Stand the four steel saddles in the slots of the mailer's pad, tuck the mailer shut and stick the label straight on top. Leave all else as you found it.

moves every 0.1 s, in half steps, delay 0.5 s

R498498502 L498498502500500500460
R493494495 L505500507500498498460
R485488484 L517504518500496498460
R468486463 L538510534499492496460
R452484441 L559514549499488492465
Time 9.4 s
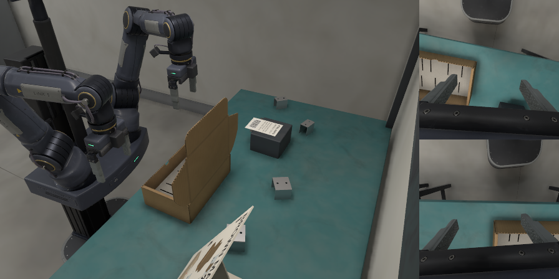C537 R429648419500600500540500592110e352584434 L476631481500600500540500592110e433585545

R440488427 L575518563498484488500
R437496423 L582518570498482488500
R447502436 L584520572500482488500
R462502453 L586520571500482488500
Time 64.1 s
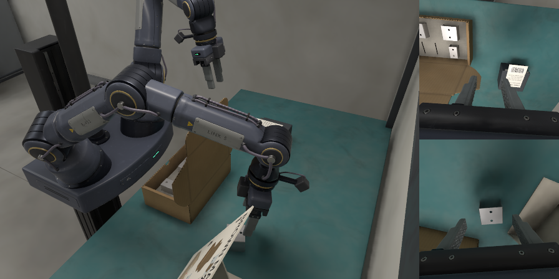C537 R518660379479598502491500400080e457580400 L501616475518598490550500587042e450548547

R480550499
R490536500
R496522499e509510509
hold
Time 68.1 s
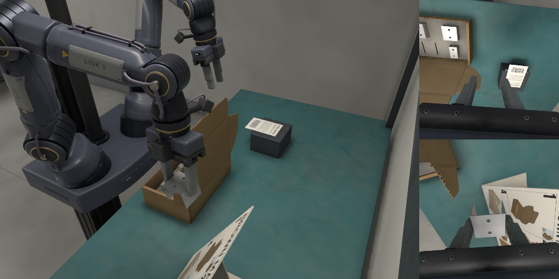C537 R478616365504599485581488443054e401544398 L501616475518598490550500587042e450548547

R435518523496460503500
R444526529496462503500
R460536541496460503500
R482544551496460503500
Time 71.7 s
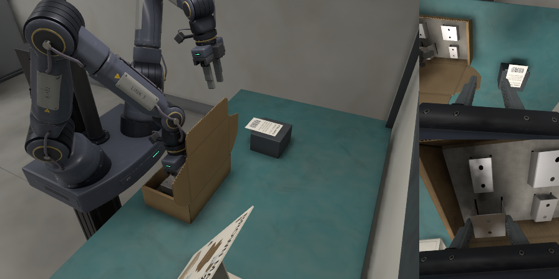C537 R481668415518598489550500587054e424549407 L501616475518598490550500587042e450548547

R498504500500498500500
R498508502
R498514502
R500518502
R500526500
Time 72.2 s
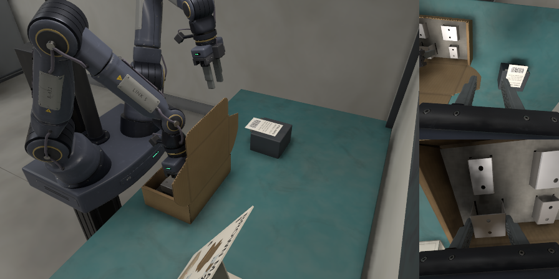C537 R481669415518598489550500587054e425549407 L501616475518598490550500587042e450548547

R500530500
R502522498
hold
R498500500
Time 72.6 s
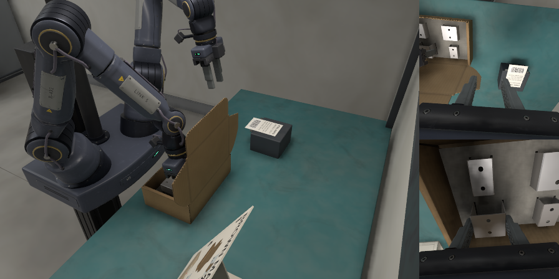C537 R481670415518598489549501587054e426549408 L501615475518598490550500587042e450548547

hold
hold
R498500500500500500511
hold
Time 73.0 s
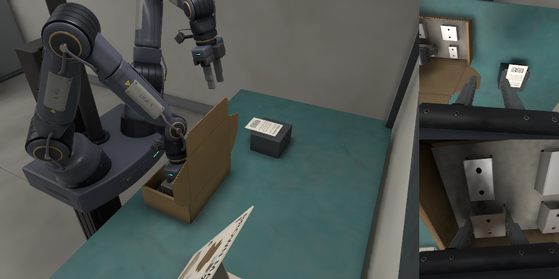C537 R482674415518598489549500587054e430551409 L501616475518598490550500587042e450548547

hold
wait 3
R496492501
R496482501
R494466503
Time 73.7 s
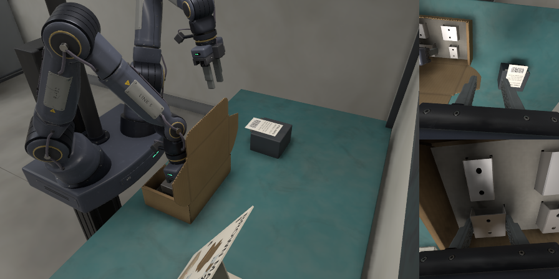C537 R481674415518598489549500587063e430551409 L501616475518598490550500587042e450548547

R492448503
R490434504
R490430504
R490440504
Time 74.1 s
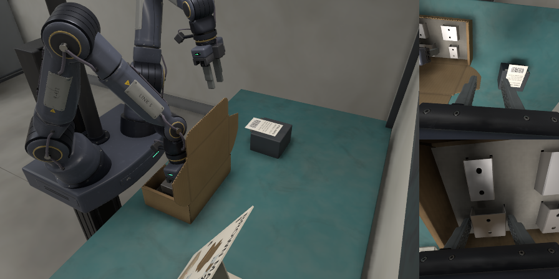C537 R481673415518598489549500587065e429551409 L501616475518598490550500587042e450548547

R492456503
R494476501
hold
hold
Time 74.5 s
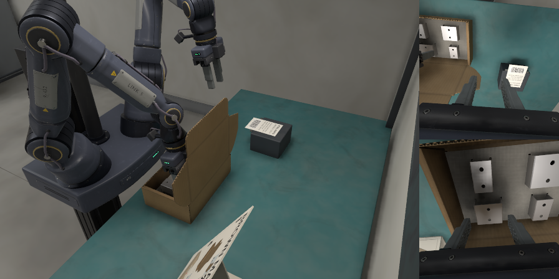C537 R480661416518598489549500587065e418546406 L501616475518598490550500587042e450548547

hold
R498498500
B499500500
B491500500
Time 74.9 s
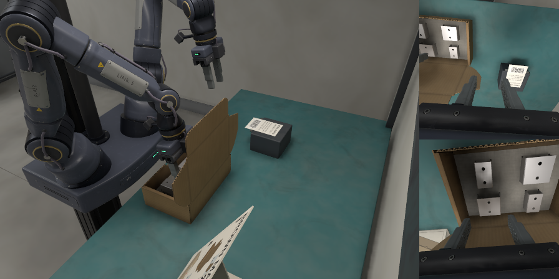C537 R479655416518598489549500587065e413545405 L501616475518598490550500587042e450548547

B476500501
B460499501
B449499501
B446499501
B448499502
B458499501
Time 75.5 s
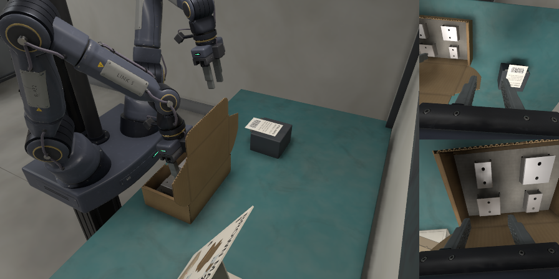C537 R478655417518598490549500587065e409545407 L500616476518598490550500587042e446548549

B473500501
hold
R506502497
hold
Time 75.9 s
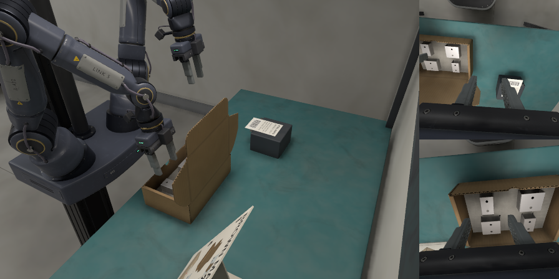C537 R459654428518598489549500587065e391545417 L481615487518598490549500587042e427548559

hold
hold
hold
hold
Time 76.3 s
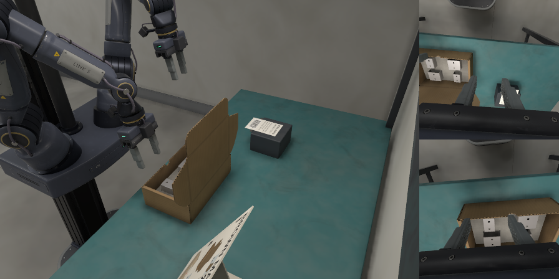C537 R451654433518598489549500587065e386545420 L473615492519598490549500587042e421548563

hold
R498500500 L498500500
R498510500e500510500 L496510501e500510500
R498524500e500526500 L496524501e500526500
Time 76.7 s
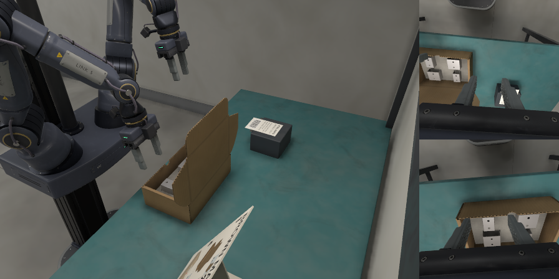C537 R452655432518598489549500587065e386545420 L473616491518598490549500587042e421548563

R496538501e500540500 L498538500e500540500
R498548500e504544501 L498548500e500544500
R498552500e506546501 L498552500e500544498
R498550500e504546501 L498550500e500544498
R496544501e500544500 L498544500e500544500
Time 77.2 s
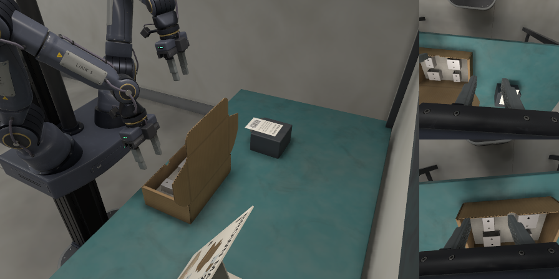C537 R452656432518598489549500587065e386547420 L473617491518598490549500587042e421550563

R496542501e500544500 L496540501e500544500
R498544500e500544500 L496542501e500544500
R498542498e500544500 L498542500e500544500
R498540500e498542500 L498542500e500544500
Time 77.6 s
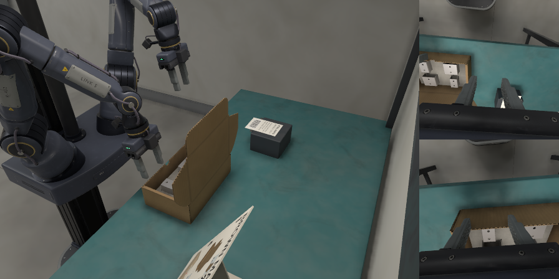C537 R452667432518598489549500587065e387557421 L473628491518598490549500587042e421559562

R498540500e498542500 L498540500e500544500
R498544500e500544500 L498542500e500544500
R498538500e496542499 L498536500e500544502
R498542498e500542498 L498526498e500542502
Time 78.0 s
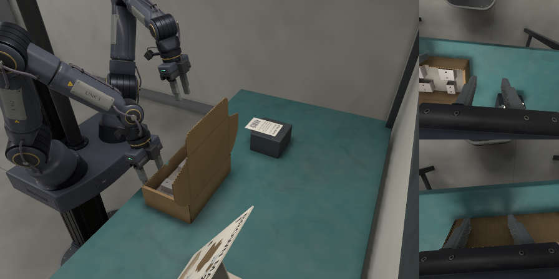C537 R452676432518598489549500587065e387566421 L473637491518598490549500587042e421568562

L500512498
hold
hold
hold
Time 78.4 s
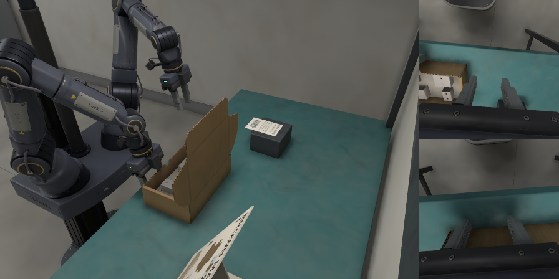C537 R452682432519598489548500587063e384574420 L473645491518598490549500587042e421577562

hold
R491534497500496502471 L506492487504504499492
R487526494498488502500 L507480470508510497500
R476508492496478503500 L512466451512518496500
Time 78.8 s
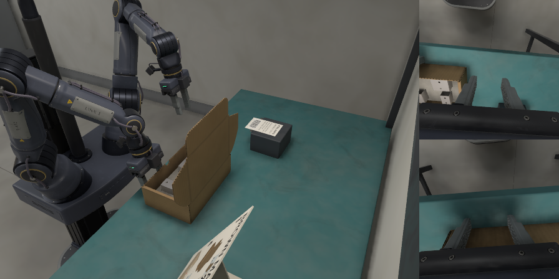C537 R452682432519598489548500587063e382576420 L473648491518598490549500587042e421580562

R466488487494470503500 L517454439515526496500
R463464484492464503500 L524450435517532495500
R469442483492460503500 L529452439517534495500
R477434481492460501500 L532456446514536496500
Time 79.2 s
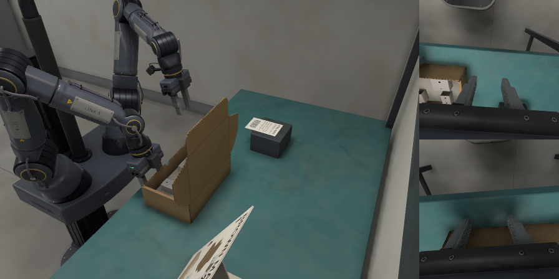C537 R452682432520597489546500589064e381576419 L474646489519598492552497585042e422579560

R484432478492462499500 L535458450512536496500
R490426475492462499500 L537460456512538498500
R495426470492464499500 L536466460510538498500
R503424467492464499500 L536470462508538501500
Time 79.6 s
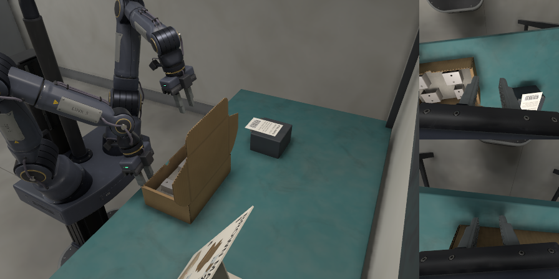C537 R445675429521597491524504597034e370575416 L479637476521598499568486571034e428575544

R508422464489462498500 L537470464506540501500
R514422461491462497500 L539472465506540501500
R520420458492462499500 L542474469504540499500
R525424453492464499500 L540478473502538502500
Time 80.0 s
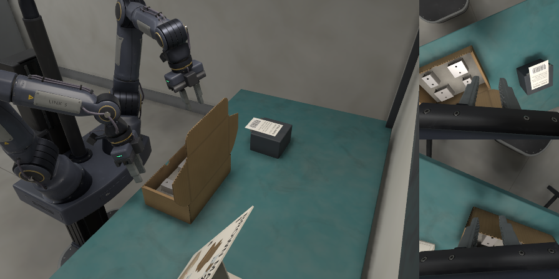C537 R443661424525597492497509600034e358575414 L487629466522598502585480549034e432574532

R535426450490462500500 L543480475500540502500
R540434447492462499500 L543486479498540502500
R548440444492462501500 L546490485496540503500
R551454441492464501500 L543496491494538503500
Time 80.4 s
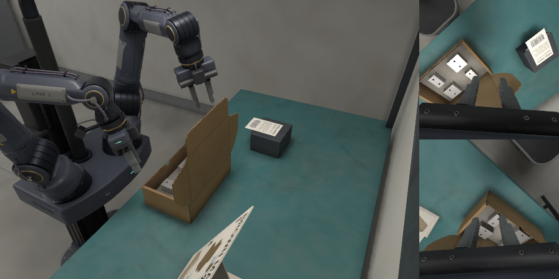C537 R446644416528596493471515594034e353576414 L495623459521598500595479523034e437576522

R557464438494462501500 L544500497494538501500
R557482440496462503500 L539508504492538501500
R558498444496462503500 L534514511490538502500
R555514449497464505500 L527518516488538502500
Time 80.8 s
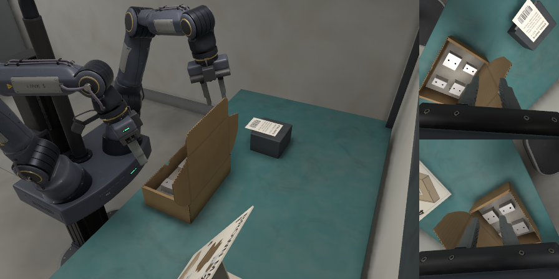C537 R454630405529595496447520582034e359576413 L504620454518598494598482495034e444579516

R550522456497468505500 L523520519488534502500
R537520468498474502500 L516516514490526502500
R525514480500482500500 L512510510494516501500
R509506491500492500500 L503502506498508500500
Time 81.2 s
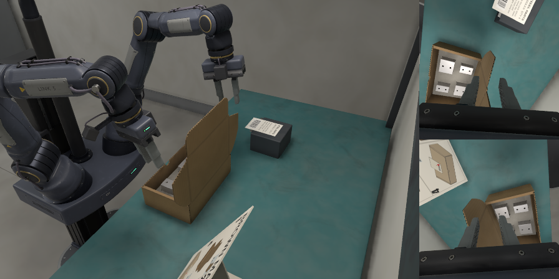C537 R467626392528596501426521564034e374578409 L513621454513598485594482469034e450582517

hold
R498500500
hold
hold
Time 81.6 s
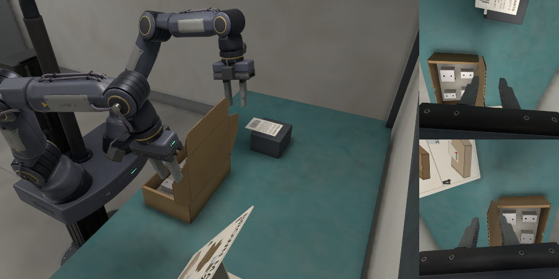C537 R475630385525597505415519549034e386583405 L517625457508597476586481453034e453583521

hold
R498498502
hold
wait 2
R499506504503500504500 L496512501501500504500
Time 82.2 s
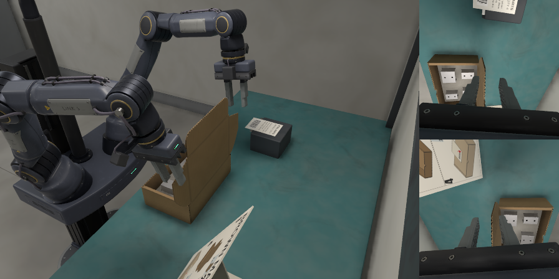C537 R476630384525597505415519548034e386583404 L517625457508597476586481452034e453583521

R499514508506500509500 L494526499506500509500
R500526512511500517500 L491546495509502517500
R500530514513500520500 L489554494511502520500
R500528512511500518500 L489548496511500518500
R500520510508500513500 L489534498508500513500
R497510507 L494518501
L496506501500500502500
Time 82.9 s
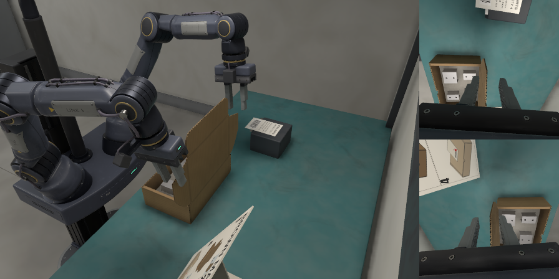C537 R476633386519598509414512549034e390585404 L516630457502598479586488451034e455585518

R496498503500500502500
R498498500500500502466 L498498500500500500466
hold
hold
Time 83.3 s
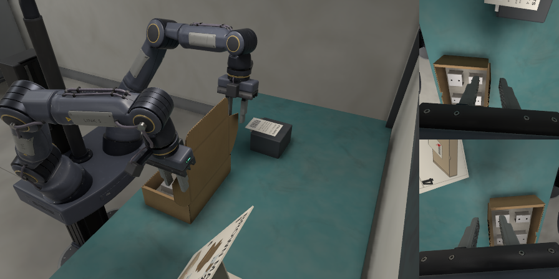C537 R476638387509598515413501549034e396588403 L515638456492599485587499451034e459587515

hold
hold
hold
hold
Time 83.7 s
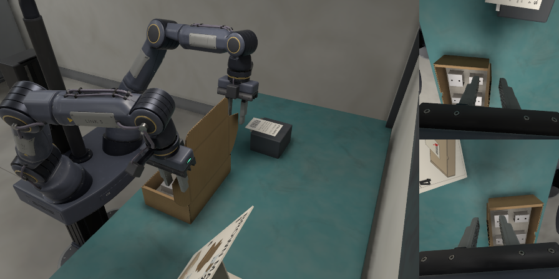C537 R476638387508599515413500549034e397588403 L515638456492598485587499451034e459588515

hold
hold
hold
hold
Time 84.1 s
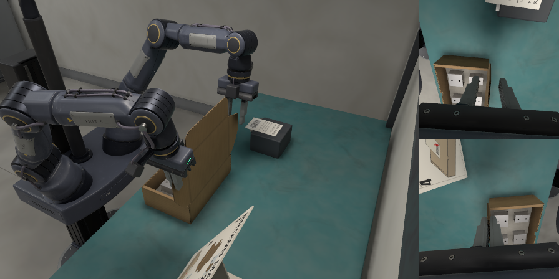C537 R476638387508599515413500549002e397588403 L515638456492598485587499451023e459588515

R496498503500506500500 L496500503500494500500
R495498505500512500500 L492500503500488500500
R491498508500522500500 L489500506500478500500
R487498510500530500500 L487500506500470500500
R488498512500536500500 L485500504500464500500
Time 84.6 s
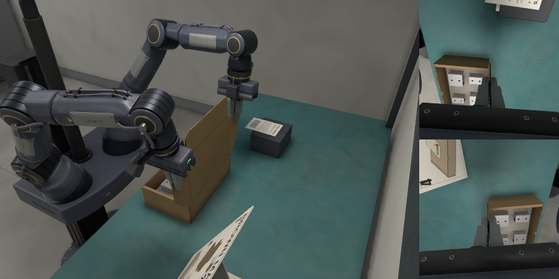C537 R476638387509599515413500549002e396588403 L515638456492598485587499451002e459588515

R488498512500538500500 L483498505500462500500
R488498514500540500500 L483498505500460500500
R488498516500542502500 L482498503500460500500
R490498516500540502500 L482498501500462502500
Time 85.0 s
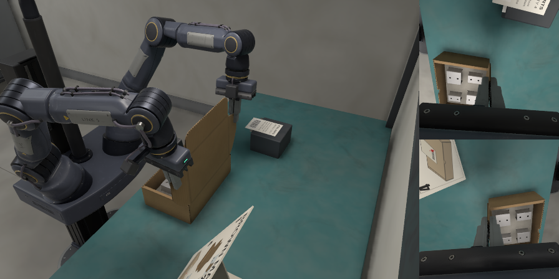C537 R475638388511598513421501561002e393586404 L513638456494598483593499464002e457586517

R490498516500540502500 L482498501500460502500
R490498516500540500500 L482498499500460500500
R491498518500540500500 L482498499500460500500
R493498517500540502500 L481498497500460500500
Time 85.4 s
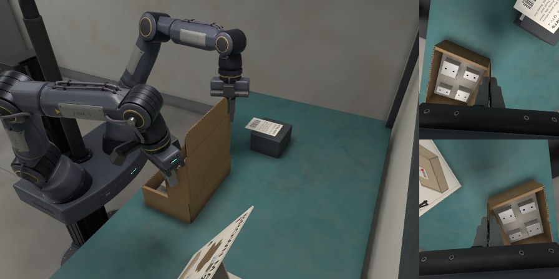C537 R473638391515598510441501581002e388583406 L510638457499598482600499491002e452582520

R495498517500540502500 L481498497502460500500
R497498517500540502500 L483498495500462500500
R497498517500538500500 L483498495500462500500e482494489
R497498519500538500500 L483498493500460500500
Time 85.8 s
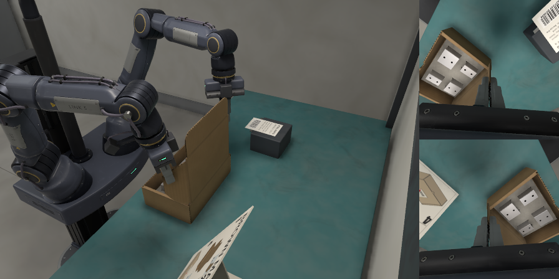C537 R471638393517598505466501594002e385580409 L507638457504598483598499519002e448580521

R499498518500540500500 L484498490500460500500
R499498518500540500500 L484498490500462500500
R501498518500538500500 L484500490500462500500
R499500518500536498500 L485500492500464498500
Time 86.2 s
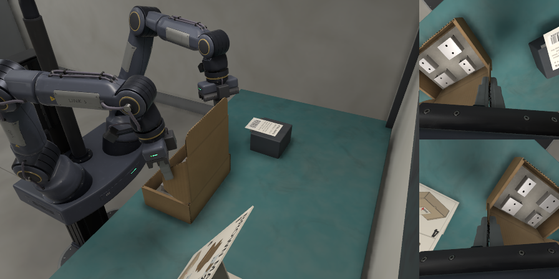C537 R470638397518598501494500600002e383579412 L504638456508598484589500546002e444578521

R497502519499534496500 L483502493497466496500
R493506519496532490500 L481506495495468493500
R489510520494528487500 L477510498492472489500
R485514521491522483500 L476514504489478483500
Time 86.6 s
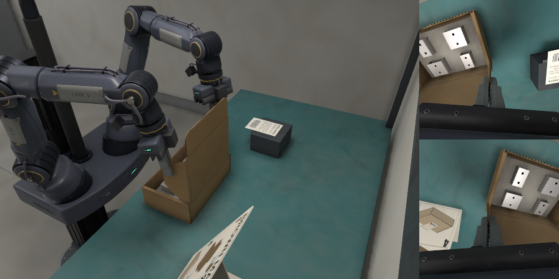C537 R471638400517598496523500597002e383578415 L501638454513598487572500569002e440577519

R481518519491516479500 L473518506487484480500
R477522518488510476500 L473522510486490476500
R476524516486504474500 L474526512486496474500
R476526514484502474500 L476528514486500474500
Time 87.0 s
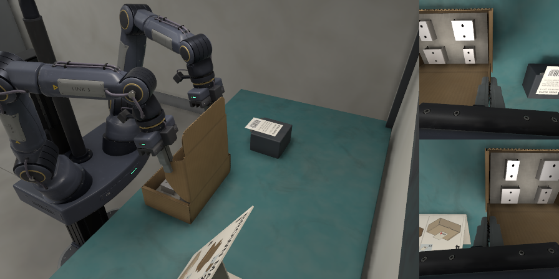C537 R470639403522597488545500589002e379576418 L498639453522597487554499584002e436576521

R478528514486500476500 L478528514486500476500
R478528512486500476500 L478530514488500476500
R478530512484500476500 L478530514488500474500
R480528511484500476500 L480530511486500476500
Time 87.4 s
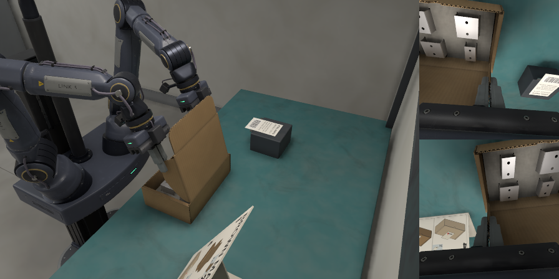C537 R466642407539589477553499585002e366574418 L493642455540589479546501589002e429574533

R482526511487500480500 L482528511488500478500
R487520508491500483500 L485522508491500483500
R491514508494500489500 L489516506494502489522
R495506505497500496500
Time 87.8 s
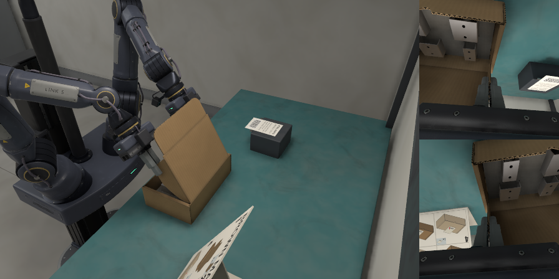C537 R462647409556576467552498585002e357575417 L489647457558576469546501589002e426574542

hold
R498500502 L498502500502500502500
hold
hold
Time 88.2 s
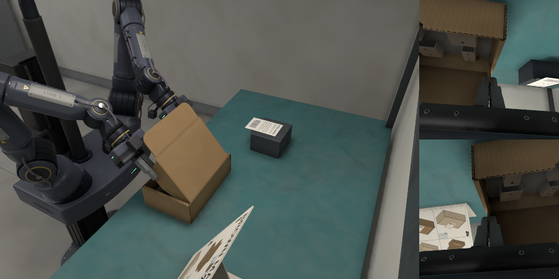C537 R459652410566564462552497585002e355575417 L487652458567564463546502589002e426575544

L498498502
L496496503
L493492505
L483480511
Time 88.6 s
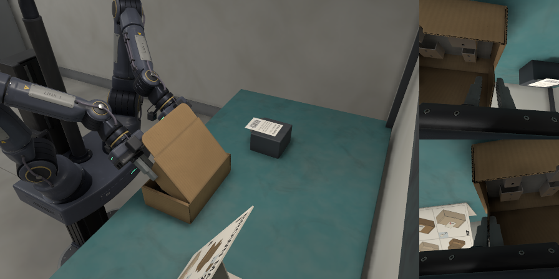C537 R459652411567564461552498585002e355575417 L486652458567564463547502588024e426575544

L475470518500500502500
L472466529505500507500
L479470536510500515500
L490482540514500524500
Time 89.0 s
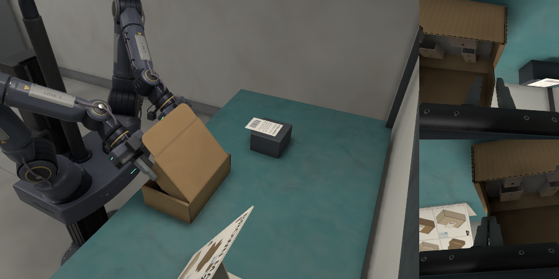C537 R459652411567564461552498585002e355575417 L486652459567565463547502588024e425575545

L498494541517500532500
L505500542520500535500
L507500541520500535500
L506498539518500534500
